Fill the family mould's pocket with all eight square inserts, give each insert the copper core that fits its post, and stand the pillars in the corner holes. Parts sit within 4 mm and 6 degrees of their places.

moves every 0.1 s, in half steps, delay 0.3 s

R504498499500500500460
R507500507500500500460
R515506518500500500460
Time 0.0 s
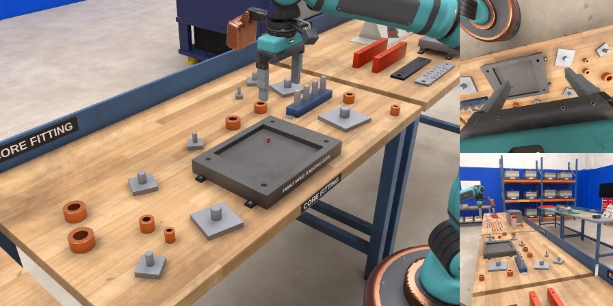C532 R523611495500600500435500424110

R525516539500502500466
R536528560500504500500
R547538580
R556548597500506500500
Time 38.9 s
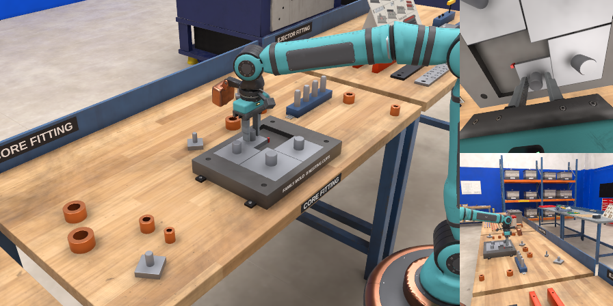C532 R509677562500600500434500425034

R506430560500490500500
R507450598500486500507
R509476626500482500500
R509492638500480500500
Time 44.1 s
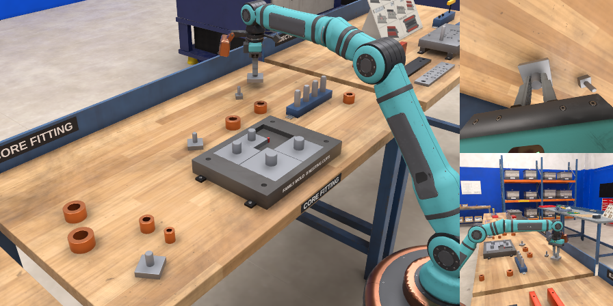C532 R516676685501600500493500400020

R508480348499526496500
R508480348497526496500
R506480348497526496500
R506480348497526496500
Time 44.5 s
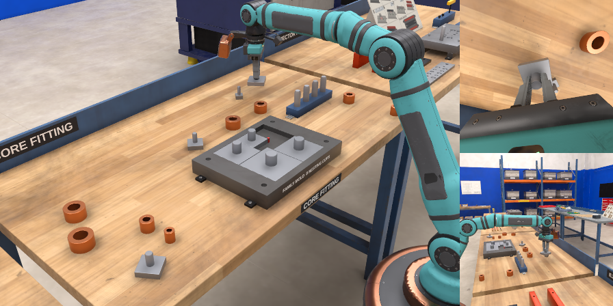C532 R517671662503600500479500402020

R506480350497526496500
R508480350497524496500
R508480348498524498500
R506480348498524498500
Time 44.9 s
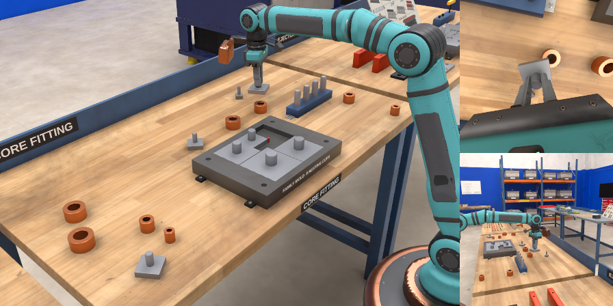C532 R518669637505600498465500406020

R506480348497526496500
R506482350497526496500
R506484350497526496500
R507488356498524498500
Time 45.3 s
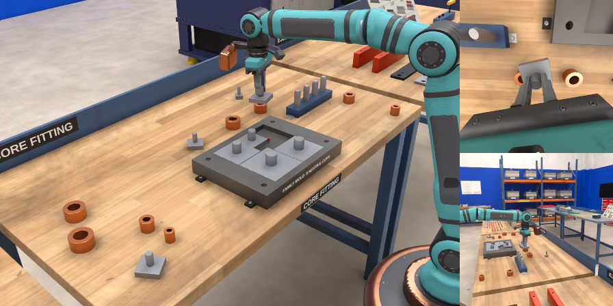C532 R518666613506600497452500412020

R508496366496522499500
R507512390496518499500
R505526419498514498500
R501532451
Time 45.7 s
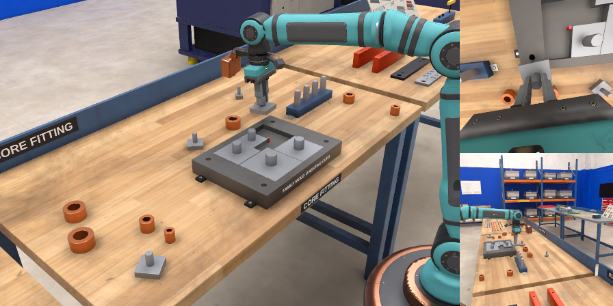C532 R519664588508600495440500420020

R501528476
R501516492498502500500
R504506497
hold
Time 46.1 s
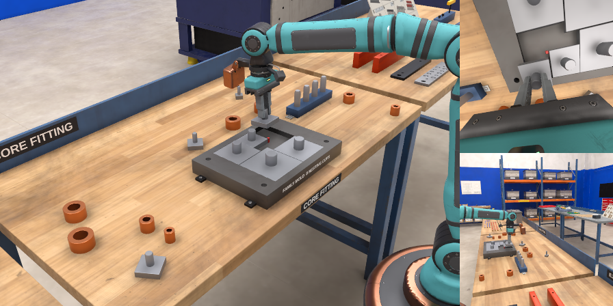C532 R519669576508599493434500424020

hold
hold
R502498500
R502502500
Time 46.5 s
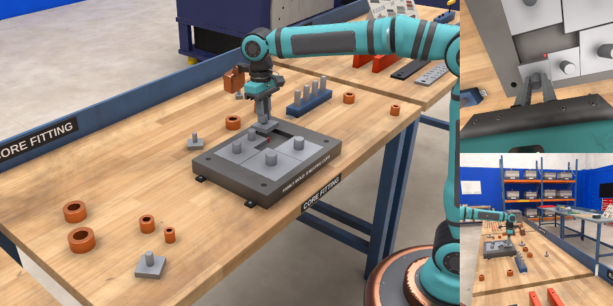C532 R519671575508599492434500425020

R502506500
R502510500
R500508500
R500506502
R500504502503500504500
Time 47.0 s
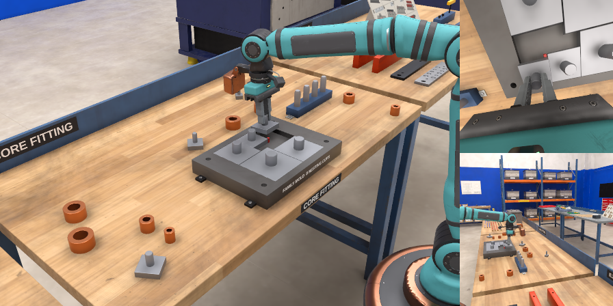C532 R519672575508599492434500425020

R502506502507500507500
R506506501509500509500
R506508501510500511500
R506508501510500513500
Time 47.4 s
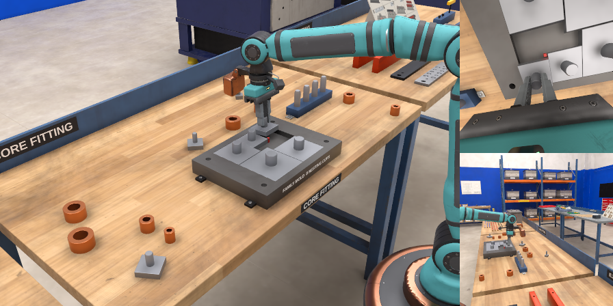C532 R519673575507600494434500425020

R504508499
R504510499505500505500
R502510500
R502508500
